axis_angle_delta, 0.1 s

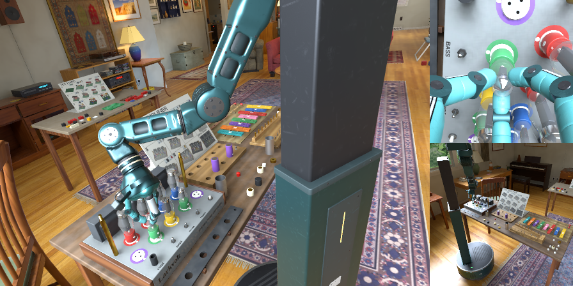R 139 389 141, 0 0 -100, 97 24 0, 14, tips 0 -15 152, 14 8 152, -13 7 152. Base. Camera -458 447 627, 80 -39 -45, -49 -86 -12

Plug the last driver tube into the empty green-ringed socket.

position: 0.0 0.0 -0.6; gripper: 0.0; thumb: 0.0 1.5 -0.8; index: -2.0 -1.2 -1.3; middle: 2.0 -1.1 -1.3
base: 0.0 0.0 0.0
